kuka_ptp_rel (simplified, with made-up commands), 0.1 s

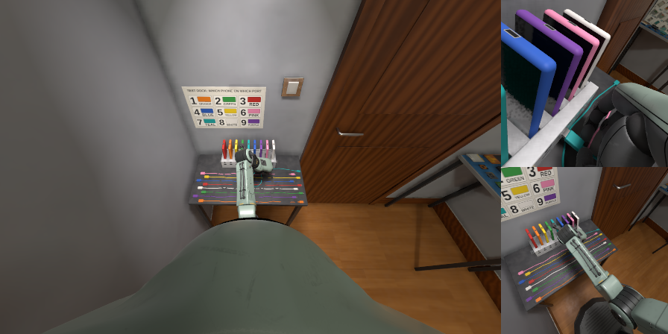R joints -5 19 81 -32 -86 85, 669 -51 807, 17 10 -98, 21 -98 -7, 1, tips 20 41 129, 27 70 131, 8 53 77, -14 51 68. Torso joints 674. Base. Camera 101 1 1644, 58 1 -82, 2 -100 0

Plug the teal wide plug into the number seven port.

PTP_REL {A1 -0.01, A2 0.36, A3 -0.55, A4 0.00, A5 0.16, A6 0.11}
GRIP(0.0)
SET_thumb({thumb_x 0.9, thumb_y 1.2, thumb_z -0.8})
SET_index({index_x 0.3, index_y -1.2, index_z -0.7})
